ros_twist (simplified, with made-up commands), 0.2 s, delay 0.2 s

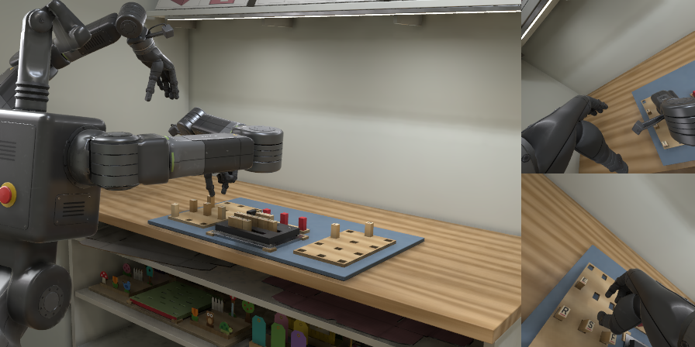R 586 -120 84, 0 0 -100, 98 -22 0, 16, tips 15 25 124, 15 69 126, 6 44 74, -10 40 66, -21 39 60. L 514 18 345, 0 0 -100, -100 0 0, 96, tips 15 12 123, 21 -106 124, 4 -106 125, -13 -107 122, -28 -104 102. Base. Camera -835 -1013 466, 87 46 -19, 48 -88 2

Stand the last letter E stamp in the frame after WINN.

right_twist: {linear: {x: 0.052, y: 0.065, z: -0.039}, angular: {x: -0.02, y: -0.03, z: 0.04}}
right_gripper: {position: 0.016}
right_thumb: {thumb_x: 0.000, thumb_y: 0.000, thumb_z: 0.000}
right_index: {index_x: 0.000, index_y: 0.000, index_z: 0.000}
right_middle: {middle_x: 0.000, middle_y: 0.000, middle_z: 0.000}
right_ring: {ring_x: 0.000, ring_y: 0.000, ring_z: 0.000}
right_little: {little_x: 0.000, little_y: 0.000, little_z: 0.000}
left_twist: {linear: {x: 0.001, y: 0.003, z: 0.000}, angular: {x: 0.00, y: 0.00, z: 0.00}}
left_gripper: {position: 0.096}
left_thumb: {thumb_x: 0.000, thumb_y: 0.000, thumb_z: 0.000}
left_index: {index_x: 0.000, index_y: 0.000, index_z: 0.000}
left_middle: {middle_x: 0.000, middle_y: 0.000, middle_z: 0.000}
left_ring: {ring_x: 0.000, ring_y: 0.000, ring_z: 0.000}
left_little: {little_x: 0.000, little_y: 0.000, little_z: 0.000}
cmd_vel: {linear: {x: 0.000, y: 0.000}, angular: {z: 0.00}}
